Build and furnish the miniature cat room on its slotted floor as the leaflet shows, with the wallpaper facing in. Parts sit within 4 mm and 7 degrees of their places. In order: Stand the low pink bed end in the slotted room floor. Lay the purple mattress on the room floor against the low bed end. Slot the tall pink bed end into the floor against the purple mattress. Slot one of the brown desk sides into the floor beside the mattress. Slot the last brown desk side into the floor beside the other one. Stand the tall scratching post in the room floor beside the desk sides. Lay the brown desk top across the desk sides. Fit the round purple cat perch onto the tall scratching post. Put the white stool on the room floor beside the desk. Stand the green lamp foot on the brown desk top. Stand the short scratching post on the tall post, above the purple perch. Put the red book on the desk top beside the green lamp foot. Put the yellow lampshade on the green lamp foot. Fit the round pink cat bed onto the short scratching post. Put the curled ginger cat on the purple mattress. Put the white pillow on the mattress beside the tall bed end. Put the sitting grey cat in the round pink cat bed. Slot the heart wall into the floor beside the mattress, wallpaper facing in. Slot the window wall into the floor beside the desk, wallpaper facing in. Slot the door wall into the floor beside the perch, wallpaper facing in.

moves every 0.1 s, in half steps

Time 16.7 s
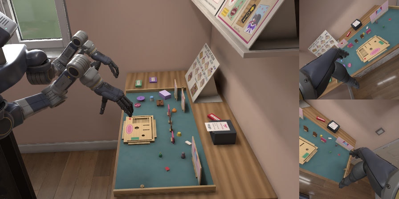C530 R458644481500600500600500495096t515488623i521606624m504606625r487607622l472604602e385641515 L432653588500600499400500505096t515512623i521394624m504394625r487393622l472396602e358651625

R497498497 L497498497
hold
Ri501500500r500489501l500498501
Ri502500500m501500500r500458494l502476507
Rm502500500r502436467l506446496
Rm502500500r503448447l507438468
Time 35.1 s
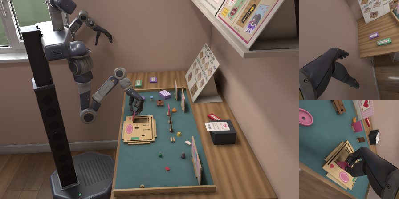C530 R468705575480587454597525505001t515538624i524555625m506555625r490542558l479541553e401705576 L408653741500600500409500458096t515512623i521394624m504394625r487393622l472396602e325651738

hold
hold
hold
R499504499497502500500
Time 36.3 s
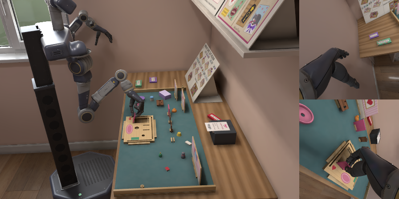C530 R469709575479585451597525502001t515538624i524555625m506555625r490542558l479541553e398705578 L408653741500600500409500458096t515512623i521394624m504394625r487393622l472396602e325651738

R499500499500500492500t501507498i499496499m500496498r499501499
R494500500502498484500e456496503
R489498500500498480500
R487498501499498476500
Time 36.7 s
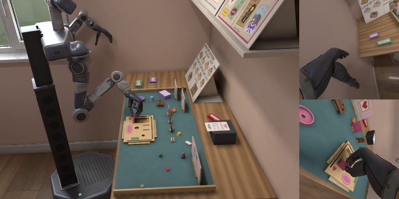C530 R468709575490586451599514504001t515538624i524554625m506554625r490542557l479541553e390704579 L408653741500600500409500458096t515512623i521394624m504394625r487393622l472396602e325651738

R489500500499498476500
R490502501500498480500
R492502500503498483500
R493504498505498487500
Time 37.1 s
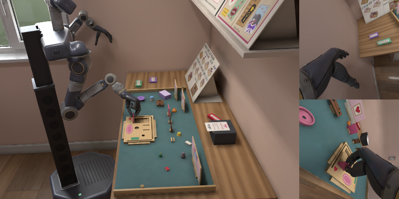C530 R466710576503588452600500505001t515538624i524554625m506554625r490542557l479541553e375700579 L408653741500600500409500458096t515512623i521394624m504394625r487393622l472396602e325651739

R493504496507500490500
R496506493510500493500
R497506491511500495500
R497506491509500497500
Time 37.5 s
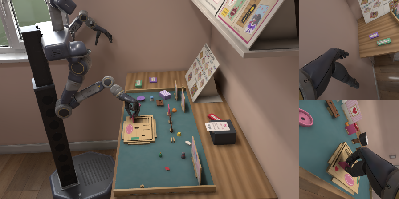C530 R466711575507590458600494505001t515538624i524554625m506554625r490542557l479541553e367697580 L408653741500600500409500458096t515512623i521394624m504394625r487393622l472396602e325651739

R499506493507500499500
R499504496
R499502496
hold
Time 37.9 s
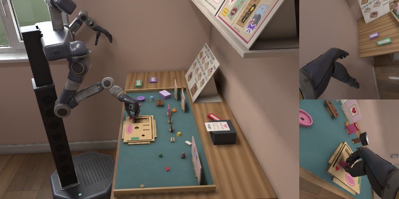C530 R466712575507591460600494505001t515538624i524554625m506554625r490542557l479541553e366696581 L408653741500600500409500458096t515512623i521394624m504394625r487393622l472396602e325651739

hold
hold
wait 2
R500502497
hold
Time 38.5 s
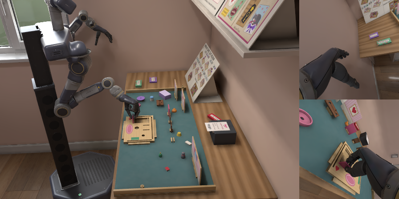C530 R466712574507591460600494505001t515538624i524554625m506554625r490542557l479541553e366696581 L408653741500600500409500458096t515512623i521394624m504394625r487393622l472396602e325651739

hold
Rt501505499i499497499m500498499
Rt500502500i500499500m500499500
Rt500499500i500501500m500501500
Rt500498500i500502500m500502500
Rt500497500i500504500m500504500
Rt500496500i500505500m500505500
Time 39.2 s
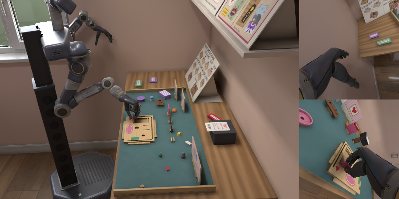C530 R466712574507591460600494505007t515535625i524557625m506557625r490542557l479541553e366696581 L408653741500600500409500458096t515512623i521394624m504394625r487393622l472396602e325651739

Rt500489500i500512500m500512500r500499504l500498502
Rt500481500i500519500m500519500l501498503
Rt500475500i500524500m500523500l500499505
Ri500519500m500519500r500500502l500500504
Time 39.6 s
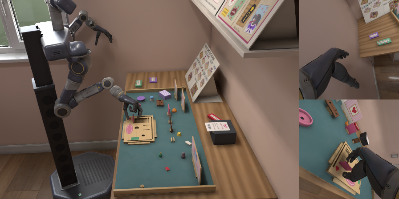C530 R466712574507591460600494505050t515514625i524579626m506579626r490541561l479539556e366696581 L408653741500600500409500458096t515512623i521394624m504394625r487393622l472396602e325651739

Rr500500502
Rr500500502
Rr500500502l501500501
Rr500500502l501500501
R499498499r500500502
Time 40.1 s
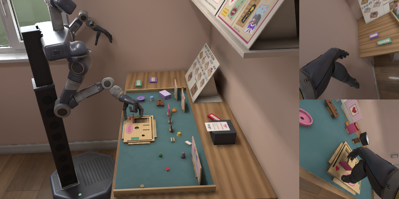C530 R466712574507591460600494505064t515507625i524586625m506586625r490541564l479539559e366696581 L408653741500600500409500458096t515512623i521394624m504394625r487393622l472396602e325651739

R499488499l500500501
R500474500r500499501
R504466504501498501500r500499501
R511462514503496503500
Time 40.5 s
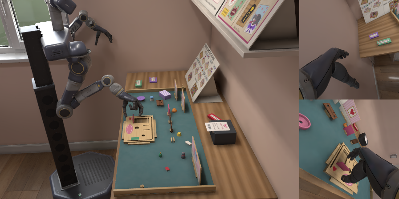C530 R466707575507592460600494505064t515507625i524586625m506586625r490540566l478539560e370698580 L408653741500600500409500458096t515512623i521394624m504394625r487393622l472396602e325651739

R529472539507492504500
R547486563511488506500
R558496578514486509500
R559500582514484509500
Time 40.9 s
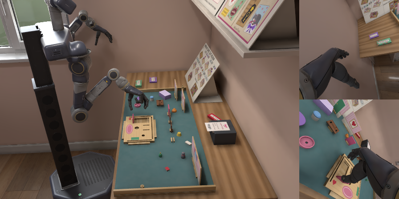C530 R475703588506594467599498513064t515507625i524586625m506586625r490540566l478539560e392705578 L408653741500600500409500458096t515512623i521394624m504394625r487393622l472396602e325651739

R559502585514484509500
R559504585514484509500
R559502585514482506500
R559502585515482505500
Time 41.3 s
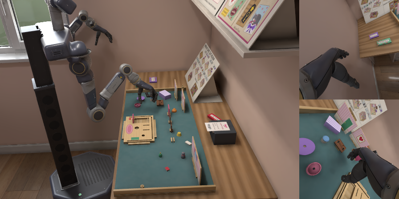C530 R488704607503597477597503525064t515507625i524586625m506586625r490540566l478539560e415704578 L408653741500600500409500458096t515512623i521394624m504394625r487393622l472396602e325651738

R559504585515484505500
R560504583515484505500
R560504583517482503500e568476510
R560504583517482503500
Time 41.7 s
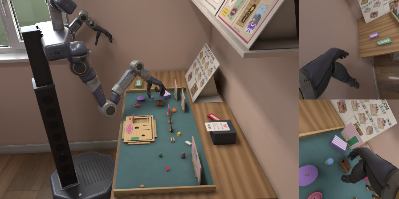C530 R501705627501599487593504538064t515507625i524586625m506586625r490540566l478539560e432700580 L408653741500600500409500458096t515512623i521394624m504394625r487393622l472396602e325651738

R559504582516484502500
R556502579516484502500
R544502563514486500500
R532502545511492500500
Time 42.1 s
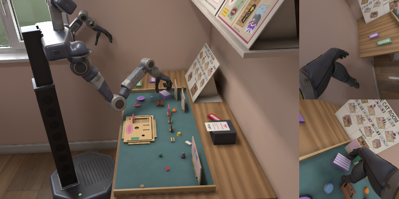C530 R513706644499600497587502549064t515507625i524586625m506586625r490540566l478539560e443694585 L408653741500600500409500458096t515512623i521394624m504394625r487393622l472396602e325651738

R518502524507496499500
R510500510504496499500
R503500503
R501500499501500499500
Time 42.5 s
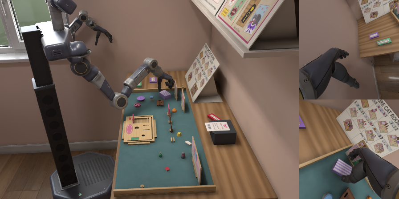C530 R516706648499600500586501551064t515507625i524586625m506586625r490540566l478539560e445692587 L408653741500600500409500458096t515512623i521394624m504394625r487393622l472396602e324651738

hold
hold
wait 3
R497498497
hold
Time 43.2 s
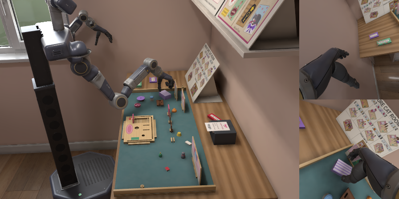C530 R516706648500600500586500551064t515507625i524586625m506586625r490540566l478539560e445692587 L408653741500600500409500458096t515512623i521394624m504394625r487393622l472396602e325651738

hold
hold
R499510496
R499520496500502500500
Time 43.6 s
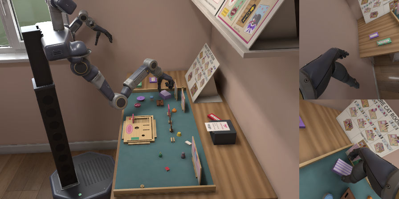C530 R516708648500600500586500551064t515507625i524586625m506586625r490540566l478539560e444693586 L408653741500600500409500458096t515512623i521394624m504394625r487393622l472396602e325651738

R497530497
R497532497
R497528497
R500520497
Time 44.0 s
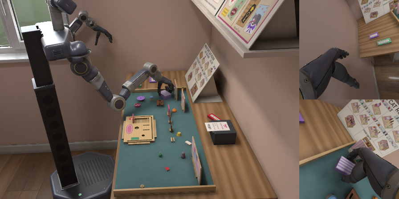C530 R516714648500600500587500550064t515507625i524586625m506586625r490540566l478539560e442695586 L408653741500600500409500458096t515512623i521394624m504394625r487393622l472396602e325651738

R500510497
hold
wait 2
Rt500504500i500495500m500495500
hold
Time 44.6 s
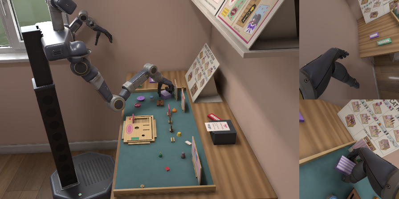C530 R516715648500600500587500550063t515508625i524585626m506586625r490540566l478539560e441695585 L408653741500600500409500458096t515512623i521394624m504394625r487393622l472396602e325651738

Ri500495500m500495500
Rt500503500i500495500m500495500
Rt500503500i500495500m500495500
Rt500504500i500495500m500495500
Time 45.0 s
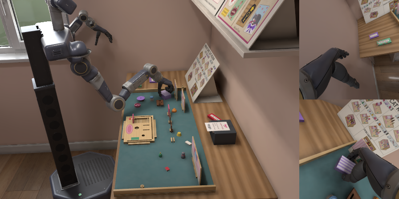C530 R516715648500600500587500550052t515512625i524578626m506579625r490540566l478539560e441695585 L408653741500600500409500458096t515512623i521394624m504394625r487393622l472396602e325651738

Rt500504500i500495500m500495500
Rt500504500i500495500m500495500
Rt500502500i500499500m500499500
Rt500507499i500498499m500498499r500500499l501500498
Rt500510498i499497499m500497498r500500497
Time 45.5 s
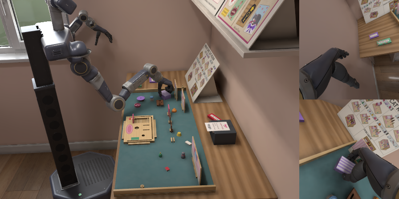C530 R516715648500600500587500550047t515514625i524576625m506576625r490540565l479539559e441695585 L408653741500600500409500458096t515512623i521394624m504394625r487393622l472396602e325651738

Rt500509499l501500497
R499496499t501509499i499494500m500495499r500500497
R499488499r500500497l501500497
R499478499
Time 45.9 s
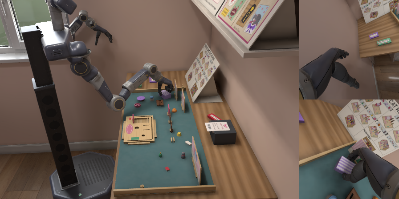C530 R516714648500600500587500550046t515514624i523575626m506576625r490540562l479539556e441695586 L408653741500600500409500458096t515512623i521394624m504394625r487393622l472396602e325651738

R499472499i500495499r500500497l500500498
R500470497r500500497l500500498
R500472497
R499482499r500501498l500501498
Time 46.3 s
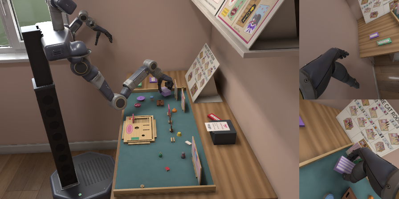C530 R516708648500600500587500550046t515514624i524575625m507575625r490540559l479539553e443693586 L408653741500600500409500458096t515512623i521394624m504394625r487393622l472396602e325651738

R499492499
hold
Rr500501499l500501499
hold
R496492493500498500500
R492484483500494500500r499501499l500501499
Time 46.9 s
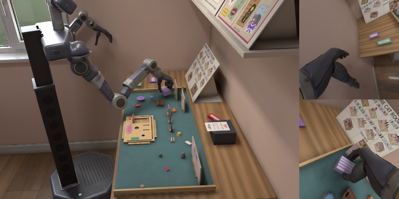C530 R515707647500600500586500551046t515514624i524575625m507575625r490541557l478541552e444693586 L408653741500600500409500458096t515512623i521394624m504394625r487393622l472396602e325651738

R482480464499486501500
R470484440499476501500
R461488421499470501500
R455494413498466504500
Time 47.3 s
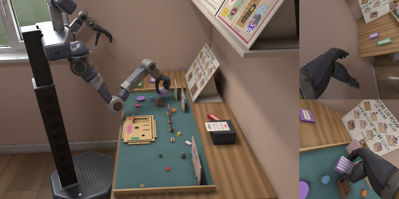C530 R510704636500600499577501563046t515514624i524575625m507575625r490542556l478542551e440696581 L408653741500600499409500458096t515512623i521394624m504394625r487393622l472396602e325651738

R453498410497462506500
R453498410497462506500
R453498410498462504500
R454500408498462504500
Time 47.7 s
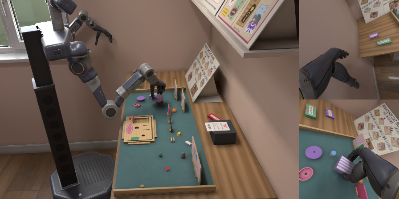C530 R500703617498600497557504582046t515514624i524575625m507575625r490542556l478542551e433699574 L408653741500600500409500458096t515512623i521394624m504394625r487393622l472396602e325651738

R454500408498462507500
R453498410498462507500
R455498413500466506500
R461500421498468504500e494496462
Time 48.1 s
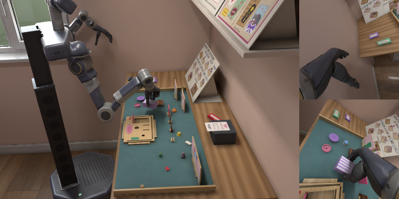C530 R491703600496600496535506594046t515514624i524575625m507575625r490542556l478542551e430700569 L408653741500600500409500458096t515512623i521394624m504394625r487393622l472396602e325651738

R463500427498470504500e492486428
R461502424498468507500e483476398
R458504418498468507500e474468392
R465510431500474506500e472472416
